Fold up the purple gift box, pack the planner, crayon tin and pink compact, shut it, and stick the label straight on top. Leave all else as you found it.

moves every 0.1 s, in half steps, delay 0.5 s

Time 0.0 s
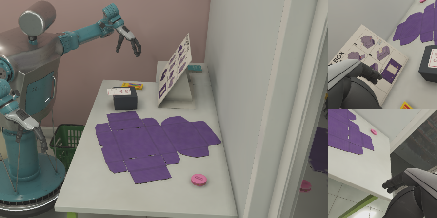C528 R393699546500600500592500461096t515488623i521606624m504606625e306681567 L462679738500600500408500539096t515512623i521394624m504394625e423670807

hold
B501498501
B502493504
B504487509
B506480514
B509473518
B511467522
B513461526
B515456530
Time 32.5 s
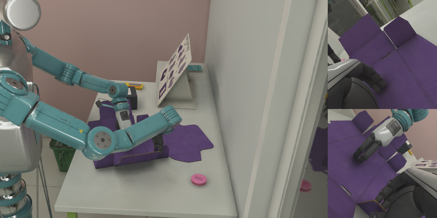C528 R507717575510599503467500594014t516531624i521563625m504558626e459671508 L469728598496600497451500587052t515487624i521420625m504421625e402680659

Ri500495500
Rt500503499i500497500m500498499 Lm499492502
Rt502517494i499492496m500493497 Lt500499500
Rt503531486i499484491m501488494 Lm499491502
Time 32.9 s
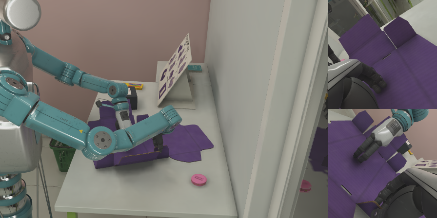C528 R507717575510599503467500594004t515536625i521557625m504552626e459671508 L469728598496600497451501587052t515487624i521420625m504421625e402680659

Rt505539479i498478487m501485492
hold
Rm500484491 Lm499491502
hold
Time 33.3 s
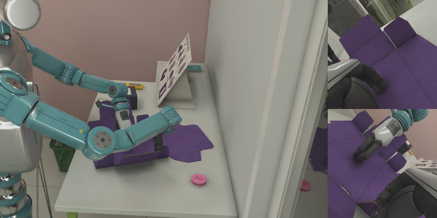C528 R507717575510599503467500594001t515536625i521553626m504552626e459671508 L469728598496600497451501587052t515487624i521420625m504421625e401680660

Lm499490502
hold
R497498500
R490494497 Lm499490503
R484492495
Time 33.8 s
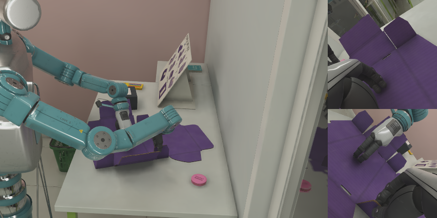C528 R507717575510599504467500594000t516540624i521551624m505552626e459671508 L469728598496600497451501587052t515487624i521420625m504421625e401680660

R475490494 Lm499490503
R468492494502500499500
R460494493502500493500 Lt500501500m499493502
R453500491503500490500 Lm498495502
R448508491505500486500
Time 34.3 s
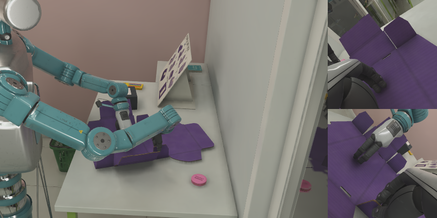C528 R506717575510599504467500594000t515540624i521551624m505551626e459671507 L469728598496600497451501587051t515486624i521420625m504420625e401680660

R448518491502498483500 Lm498497502
R450530490498498481500 L499518506m498498502
R457542490495498486500 Lm498499501
R463552488492498493500m501487493
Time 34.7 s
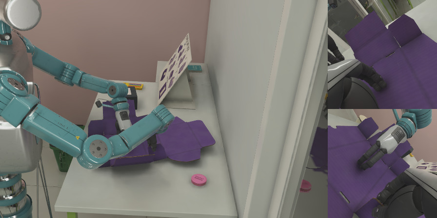C528 R500716573513599504467500594000t516540624i521552625m505550625e456675500 L469728598497600496452502588054t515486624i521420625m505416626e401680660

R473556488492498499500 Lm498501501
R486554488 Lt500499500i500501500m499499500
R499544488t502518492i499486494m502493496 Lt501495500i500503500m500502500
R507532490496500505500t499498501i500498500m502499500 Lt501491499i500506499m501504499
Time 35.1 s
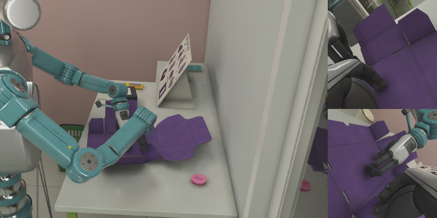C528 R492716572527596506468503595000t516541623i521553625m505550625e450680490 L469728598497600496452502587055t515487624i521420625m504416626e401680660

R516522491499500508500t499497501i500499500m501500500 Lt501490499i500506499m501505499
R522510496500500513500t499496501i500499499m501501499 Li500504500m500506500
R524488505502500516500t500498500i500500499m501501499 Lt500494500i500500501
R524480509502500516500t500498499i500503499m500502499 Lt500497500i500498501
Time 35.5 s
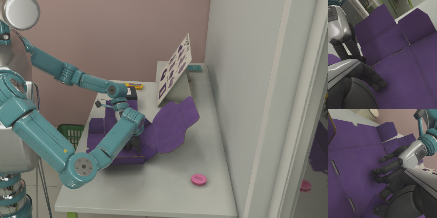C528 R487718572533594505467506594000t516543622i521556626m502550625e447682487 L469728598497600496452502587054t514487624i521420625m503415626e401680659

R527480509502500513500t500491500i500508500m500512500 Lt500501500i500497500
R526486508500500510500t500484500i500513500m500515500 Li500497500
R500490500500500507500t500486501i500510501m501514500 Lt500502501
R460492483501500502500t500492500 Lt500503501i500498500
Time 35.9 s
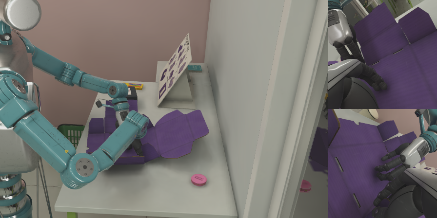C528 R489720570529596505467505594000t515539624i521556626m503552626e448682488 L470728598496600497452501587048t515483624i521426624m505416624e402680659

R430496470503500498500t500499500i500502500m500503500
R423496468504500495500
R425498471505500496500t500501501 Li500499500
R429500473505500496500
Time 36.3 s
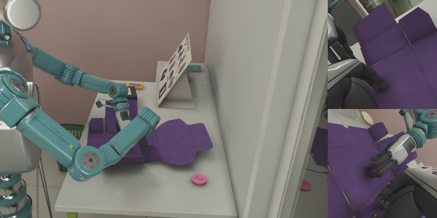C528 R494716572519598506467500594022t516528624i521566625m504564625e452679493 L470728598496600497452501587047t515482624i521423625m504417625e402680659

R432506473503500498500 Lt500504500m500502500
R437508473503500498500
R438510474503500498500
R439510476503500498500
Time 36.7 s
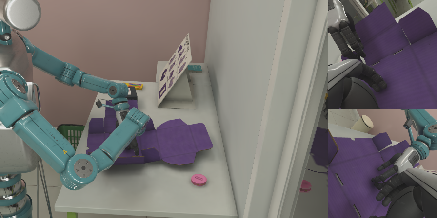C528 R482715567520598508467499594030t516524624i521569625m504569625e447681483 L470728597496600497452501587048t515482624i521421625m504417625e402680659

R454508482
R478504491
R494502499500500500500
hold
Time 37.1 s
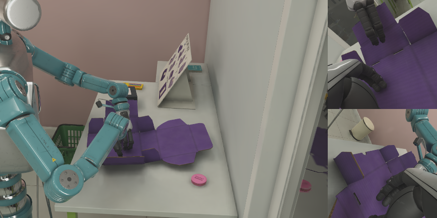C528 R467715561523597511467497594030t516524625i521569625m504569625e438683471 L470728597496600497452501587048t515482624i521421625m504417625e402680659

Rt499506500i500496500m500496500
hold
Rt500506500i500496500m500495500
Rt500505500i500495500m500495500
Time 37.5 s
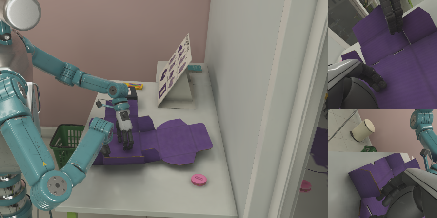C528 R458717557525596512467496594030t516524625i521569625m504569625e432682464 L470728597496600497451501587048t515482624i521421625m504417624e402680659

Rt500505500m500495500
Rt500505500i500495500m500495500
Rt500505500i500495500m500495500
Rt500505500i500495500m500495500
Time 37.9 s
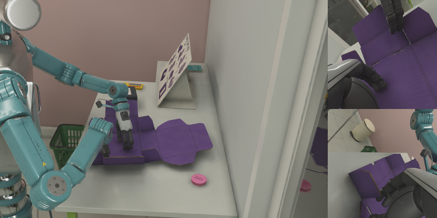C528 R458717558525596513467496594023t515528625i521567625m504566625e432682464 L470728597496600497451501587048t515482624i521421625m504417624e402680659

Rt500505500i500495500m500495500
Rt500506500i500495500m500495500
Ri500495500m500495500
Ri500494500m500496500
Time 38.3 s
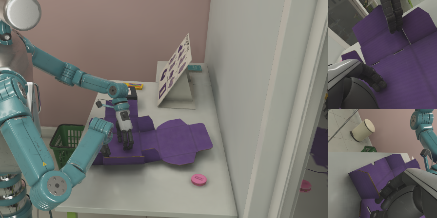C528 R458717558525596513467496594012t515534625i521562625m504561625e432682464 L470728597496600497451501587048t515482624i521421625m504417624e402680659

Rt501510497i499494498m500497499
Rt502524490i498485493m501493496
Rt502523490
Rt503518492i499488494m500495497
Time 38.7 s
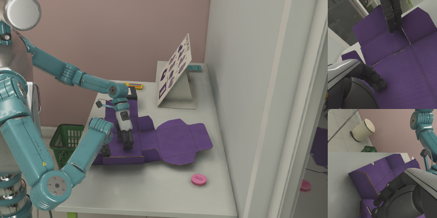C528 R458717558525596513467496594001t515540625i521556626m504555625e432682464 L470728597496600497451501587048t515482624i521421625m504417624e402680659

Rt502509496i501493497m500498499
Rt501501499i502498500m500501501
Rt501500499m500501501
R503502500
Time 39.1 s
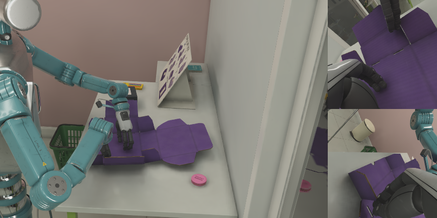C528 R458717558525596513467496594000t515544624i521552626m504551625e432682464 L470728597496600497451501587048t515482624i521421625m504417624e402680659

Ri500498499
hold
hold
R516496511496514505500t500501500i500500499m500501500 L496508505501500502500
R530492517493526510500t500492501i500507501m500508501 L498502504i500499500m500502501
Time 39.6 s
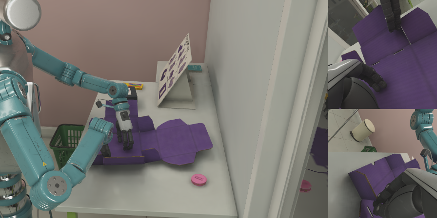C528 R458717558525596513467496594000t515544624i521554626m504551625e432682464 L470728597496600497451501587048t515482624i521421625m504417624e402680659

R538490521491528512500t500483501i501515501m500513501 L500494503500500500500t500509501i500494501m500497501
R542490519492526513500t500481500i500516500m500514500 L500486503t500518501i500485501m500487501
R548492517494518515500m500512500 L498484501t500522500i500478500m500480500
R556494515496510515500 L497488502t500518499m500483500
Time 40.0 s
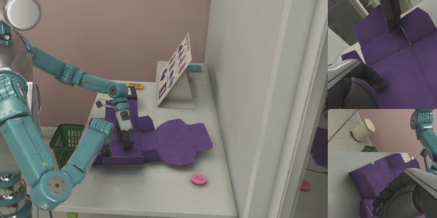C528 R458717558524596512468496595000t515543623i522553626m504551625e432682464 L470728597496600497451501587048t515482624i521421625m504417624e402680659

R562496516498502514500t500498500i500501500 L495492506
R565498513498498514500t501500501i499499500 L492496509i500498499
R564500512500496513500 L489500508501502502500
R561502511500498513500 L489504508
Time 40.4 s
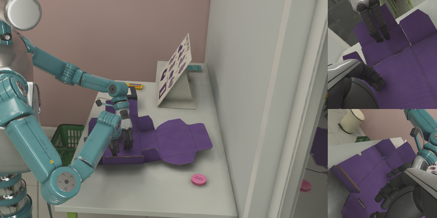C528 R466715561516599502487500599023t515527624i522567626m504564625e437684472 L469726598497600497452501588070t515496625i521411627m504410626e402680660

R557504509498500511500 L487504510
R556508508498500511500 L487504510
R556510508497500510500 L488504511
R550508507499500508500 L490504510
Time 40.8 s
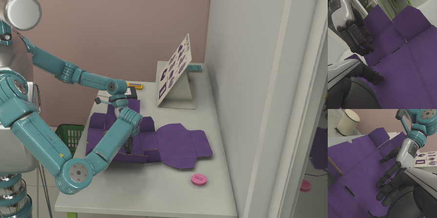C528 R481714564504600500488500599031t515524625i521569625m504570626e446682483 L468725600496600498452500588096t515509624i521400626m504397626e400679662

R532504506499500506500
hold
hold
Rt500504500i500497500m500496500 L500500500
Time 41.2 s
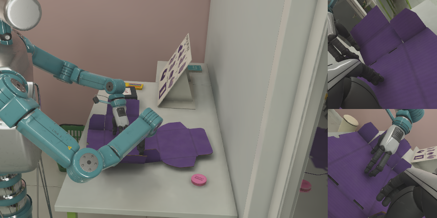C528 R492716566495600499488500599030t515524625i521569625m504570626e453678493 L465726602496600498452500588095t515509624i521401626m504397626e398679664

Rt500507500i500495500m500494500
Ri500495500m500494500
Rt500506500i500495500m500494500
Rt500506500i500495500m500494500
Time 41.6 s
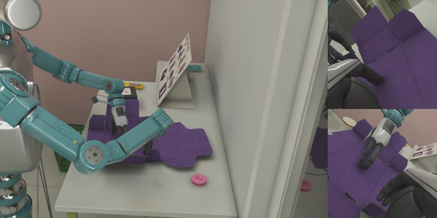C528 R496716567492600499487500599030t515524625i521569625m504570626e455676496 L464726602496600498452500588095t515509624i521401626m504397626e397679664

Rt500505500i500495500m500494500
Rt500506500i500494500m500494500
Rt500506500i500494500m500494500
Rt500506500i500494500m500494500
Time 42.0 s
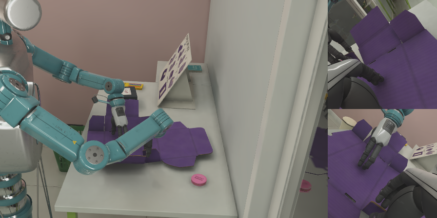C528 R496716567493600499488500599019t515530625i521564625m504564626e455676496 L464726602496600498452500588095t515509624i521401626m504397626e397679664

Rt500506499i500494499m500495499
Rt500509497i500495498m500496498
Rt502524490i499487494m501492495
Rt504536481i499480489m501487492
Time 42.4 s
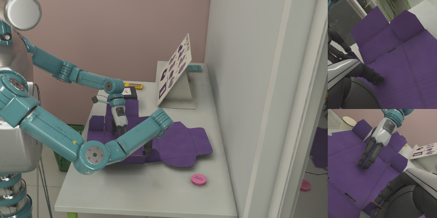C528 R496716567493600499488500599006t515536625i521558626m504557626e455676496 L464726602496600498452500588095t515509624i521401626m504397626e397679664

Rt505538478i498477488m501485492
Rt506538478i499477487
hold
hold
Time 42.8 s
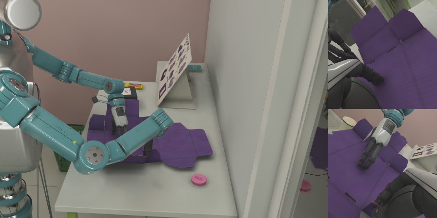C528 R496716567493600499488500599000t515539625i521553625m504554626e455676496 L464726602496600498452500588095t515509624i521401626m504397626e397679664

Rt504537479m500486492
hold
hold
R499500498
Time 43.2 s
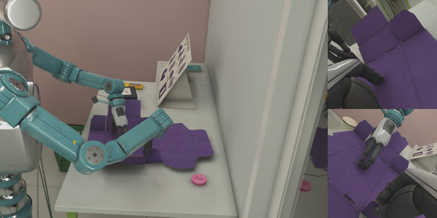C528 R496716567493600499488500599000t516541624i521553625m505553626e455676496 L464726602496600498452500588095t515509624i521401626m504397626e397679664

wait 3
R505500504500496500500
R509500508500492500500
R515500516500486500500
R520500523500482500500
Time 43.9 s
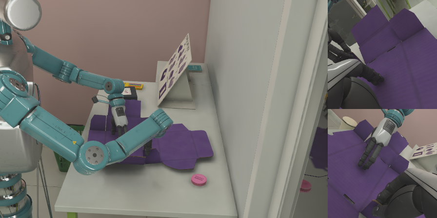C528 R496716567493600499488500599000t516541624i521553625m505553625e455676496 L464726602496600498452500588095t515509624i521401626m504397626e397679664

R522500529500480500500
R521500527500480500500
R516500521500484500500 L500502500
R508500514500488500500 L500506500
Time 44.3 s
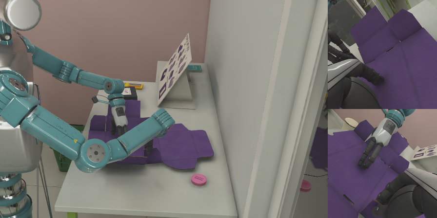C528 R497716568493600499484500599000t516542624i521553625m505553625e455676498 L464726602496600498452500588095t515509624i521401626m504397626e397679664

R503500508 L500510500
R501500502500498497500 L500512500
L499514498
R500500500500500500500 L497514500
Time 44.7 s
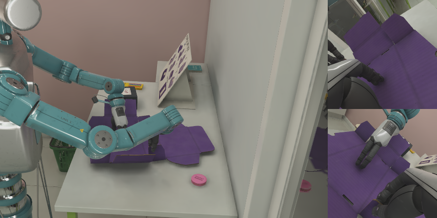C528 R502716573492600498470500595000t516542624i521553625m505553625e459670509 L464726602496600498452500588095t515509624i521401626m504397626e397679664

L498516501m500499500
L498520501
L498522501
L497524502
